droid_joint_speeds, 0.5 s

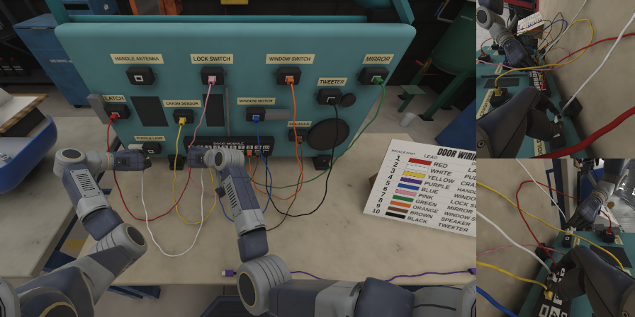R joints -52 42 38 65 6 -52 -97, 606 140 146, 71 -1 -71, 0 100 0, 4, tips 15 33 124, 16 59 125, 7 45 63, -10 42 56, -22 42 51. L joints 24 41 22 59 41 -94 -142, 602 367 134, 70 0 -71, 0 100 0, 4, tips 15 -34 124, 16 -60 125, 7 -45 63, -10 -43 56, -22 -42 51. Torso joints 591. Base. Head 0 48. Camera 113 2 710, 67 0 -75, 0 -100 0

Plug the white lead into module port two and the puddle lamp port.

[0.05, 0.09, -0.03, -0.25, -0.02, 0.16, -0.01, 1.00, 0.000, 0.000, 0.000, 0.001, -0.003, -0.002, 0.000, 0.000, 0.000, 0.000, 0.000, 0.000, 0.000, 0.000, 0.000, 0.02, 0.09, -0.02, -0.18, -0.02, 0.08, -0.05, 1.00, 0.000, 0.000, 0.000, 0.000, 0.000, 0.000, 0.000, 0.000, 0.000, 0.000, 0.000, 0.000, 0.000, 0.000, 0.000, 0.000, 0.000, 0.000, 0.000, 0.00, 0.00]
